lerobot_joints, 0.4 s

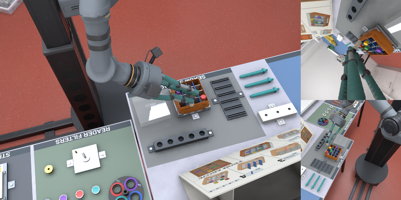R joints 25 89 63 101 -94 -71 127, 291 -447 133, 81 -14 -58, -57 9 -82, 21. Torso joints 779. Camera 88 -939 924, 8 54 -84, 97 -24 -6
{"j1.pos": 24.7, "j2.pos": 89.2, "j3.pos": 63.0, "j4.pos": 100.7, "j5.pos": -94.1, "j6.pos": -70.7, "j7.pos": 127.4, "grip.pos": 16, "t1.pos": 779.4}

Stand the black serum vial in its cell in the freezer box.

{"j1.pos": 13.1, "j2.pos": 102.3, "j3.pos": 59.6, "j4.pos": 115.2, "j5.pos": -91.1, "j6.pos": -66.2, "j7.pos": 113.6, "grip.pos": 14, "t1.pos": 774.3}
